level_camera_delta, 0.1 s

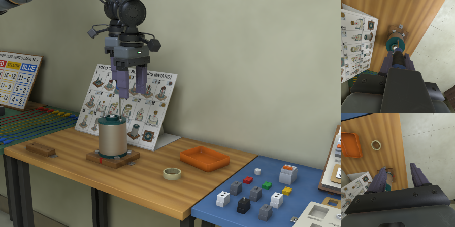R -100 224 1030, 0 100 1, -56 1 -83, 62. L -160 217 1232, 1 100 -1, -40 -1 -92, 30. Base. Camera 514, 0 27 96, 100 -1 0

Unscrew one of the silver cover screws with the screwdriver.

R500500500 L500502500500447500471 B500500500
